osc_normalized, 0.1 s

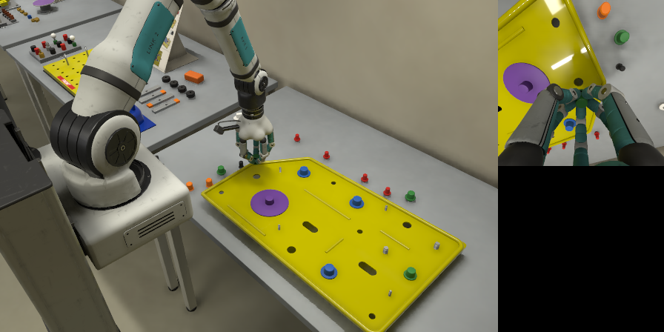R 512 157 71, 0 0 -100, 98 20 0, 15, tips 0 -14 145, 15 -5 145, 9 13 145, -9 13 145, -14 -5 145. Base. Camera -93 -666 885, 44 63 -64, 79 -61 -6

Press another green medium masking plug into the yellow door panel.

[-0.004, -0.002, 0.001, 0.000, 0.000, 0.000, 0.99, 0.000, 0.000, 0.000, 0.000, 0.000, 0.000, 0.000, 0.000, 0.000, 0.000, 0.000, 0.000, 0.000, 0.000, 0.000, 0.000, 0.000, 0.000]
